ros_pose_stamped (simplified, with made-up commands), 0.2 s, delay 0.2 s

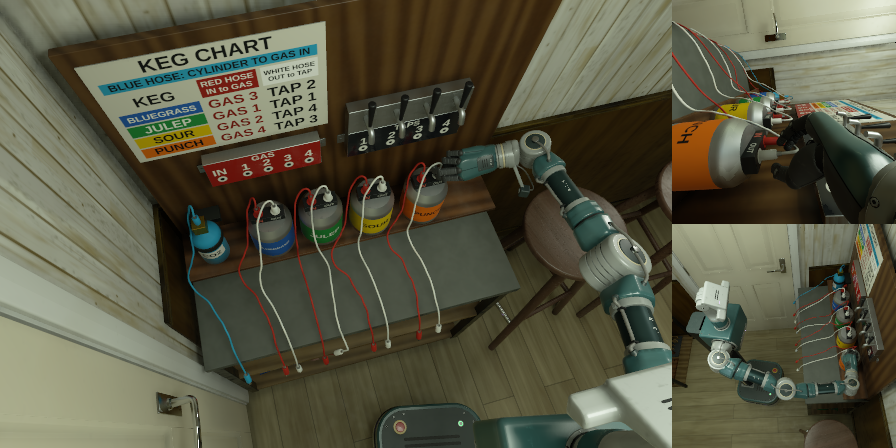R 718 35 1044, 47 61 -64, -56 76 31, 26, tips 15 26 124, 23 68 125, 6 67 125, -10 40 66, -22 39 59. Base. Camera 100 344 2057, 42 -2 -91, -5 -100 0
pose: {position: {x: 0.7179, y: 0.0354, z: 1.0436}, orientation: {x: -0.220, y: 0.877, z: 0.264, w: 0.336}}
gripper: {position: 0.0263}
thumb: {thumb_x: 0.0149, thumb_y: 0.0262, thumb_z: 0.1241}
index: {index_x: 0.0235, index_y: 0.0676, index_z: 0.1251}
middle: {middle_x: 0.0063, middle_y: 0.0674, middle_z: 0.1251}
ring: {ring_x: -0.0096, ring_y: 0.0404, ring_z: 0.0661}
little: {little_x: -0.0216, little_y: 0.0387, little_z: 0.0595}
base: {forward: 0.0000, left: 0.0000, turn_left: 0.000}

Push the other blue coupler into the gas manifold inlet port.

pose: {position: {x: 0.6927, y: 0.0146, z: 1.0463}, orientation: {x: -0.220, y: 0.877, z: 0.264, w: 0.336}}
gripper: {position: 0.0264}
thumb: {thumb_x: 0.0153, thumb_y: 0.0255, thumb_z: 0.1239}
index: {index_x: 0.0234, index_y: 0.0674, index_z: 0.1250}
middle: {middle_x: 0.0067, middle_y: 0.0676, middle_z: 0.1252}
ring: {ring_x: -0.0096, ring_y: 0.0405, ring_z: 0.0655}
little: {little_x: -0.0215, little_y: 0.0387, little_z: 0.0595}
base: {forward: 0.0000, left: 0.0003, turn_left: 0.000}
